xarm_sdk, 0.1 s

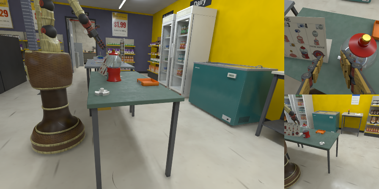R 447 -275 1070, 61 13 -78, 10 -99 -8, 46. Base. Camera -82 -1727 1050, 56 78 -29, 82 -57 4
arm.set_servo_cartesian([446.9, -274.8, 1069.5, -174.0, -38.0, 2.2])
arm.set_gripper_position(294)
base.move(0.0, 0.0, 0.0)

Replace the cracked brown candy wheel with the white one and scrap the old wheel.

arm.set_servo_cartesian([459.0, -292.9, 1081.8, -176.1, -31.1, -2.7])
base.move(0.1, 0.2, 0.0)
